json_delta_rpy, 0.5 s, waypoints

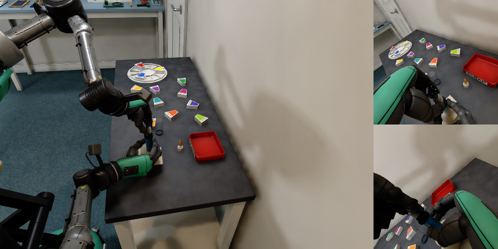R 479 163 879, 33 93 -14, 94 -34 -5, 16, tips 16 30 124, 25 60 126, 6 62 126, -10 43 55, -22 42 51. L 481 172 933, 27 -7 -96, -35 -93 -3, 8, tips 15 -30 124, 16 -62 125, 7 -44 63, -10 -41 56, -22 -41 51. Camera 485 -375 1409, 16 75 -65, 98 -17 4

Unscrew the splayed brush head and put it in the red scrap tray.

{"right": {"position": {"x": 0.1, "y": 0.3, "z": -1.0}, "rotation": {"roll": -0.1, "pitch": 0.0, "yaw": -0.1}, "grip": 0.01, "thumb": {"thumb_x": 2.4, "thumb_y": 26.2, "thumb_z": -10.0}, "index": {"index_x": -4.1, "index_y": -17.9, "index_z": -7.6}, "middle": {"middle_x": -0.8, "middle_y": -8.8, "middle_z": -3.5}, "ring": {"ring_x": -0.3, "ring_y": -0.6, "ring_z": 0.3}, "little": {"little_x": 0.6, "little_y": -0.5, "little_z": 0.5}}, "left": {"position": {"x": 1.6, "y": 0.2, "z": -1.1}, "rotation": {"roll": -0.1, "pitch": 0.4, "yaw": -60.3}, "grip": 0.18, "thumb": {"thumb_x": 0.0, "thumb_y": 6.3, "thumb_z": 0.0}, "index": {"index_x": 0.0, "index_y": -6.6, "index_z": -0.1}, "middle": {"middle_x": 0.0, "middle_y": 1.0, "middle_z": 7.8}, "ring": {"ring_x": 0.0, "ring_y": 1.1, "ring_z": 5.5}, "little": {"little_x": 0.4, "little_y": 1.7, "little_z": 5.2}}}
